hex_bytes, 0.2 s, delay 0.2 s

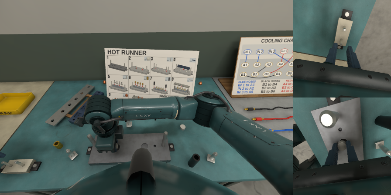R -121 451 196, -1 100 1, -4 -1 100, 22. L -482 420 131, -1 100 0, 4 0 -100, 26. Base. Camera 504, 0 71 70, 100 0 0

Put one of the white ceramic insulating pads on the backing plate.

7F38168437FE81D802FFB800800800800800800C47800800800
